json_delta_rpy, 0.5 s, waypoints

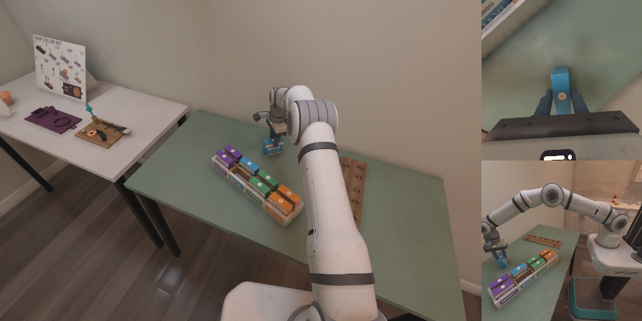R 769 129 889, 0 0 -100, 91 42 0, 35. Base. Camera 2 162 1588, 67 10 -74, 15 -99 0

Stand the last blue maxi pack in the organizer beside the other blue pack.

{"arm": {"position": {"x": 0.5, "y": 0.1, "z": -0.2}, "rotation": {"roll": 0.0, "pitch": -0.1, "yaw": 0.0}, "grip": 0.25}}
